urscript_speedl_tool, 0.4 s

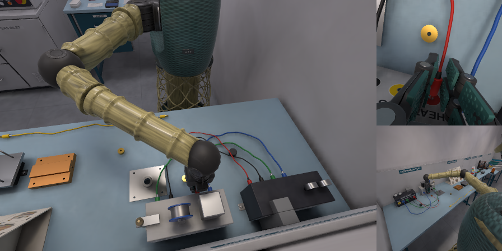R 47 623 178, 0 100 1, 98 0 19, 15. Base. Camera 692, 3 82 57, 100 -3 0

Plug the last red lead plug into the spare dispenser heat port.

speedl(in_tool([-0.037, 0.001, 0.000, 0.01, -0.04, 0.00]), a=5)
rq_move(255)
set_base([-0.001, 0.000, -0.001])
